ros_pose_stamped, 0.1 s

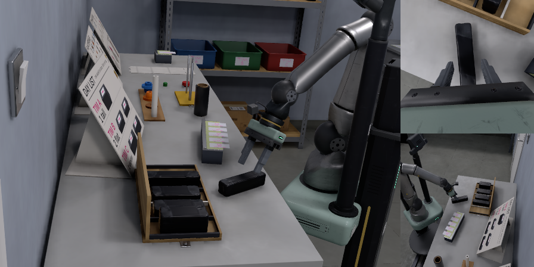R 178 338 871, 18 42 -89, 92 -38 0, 55. Base. Camera -316 1559 1472, 44 -82 -37, -86 -50 8
pose: {position: {x: 0.1782, y: 0.3375, z: 0.8713}, orientation: {x: -0.808, y: -0.539, z: -0.198, w: 0.130}}
gripper: {position: 0.0550}
base: {forward: 0.0000, left: 0.0000, turn_left: 0.000}

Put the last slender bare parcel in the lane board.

pose: {position: {x: 0.1830, y: 0.3548, z: 0.8501}, orientation: {x: -0.807, y: -0.541, z: -0.198, w: 0.131}}
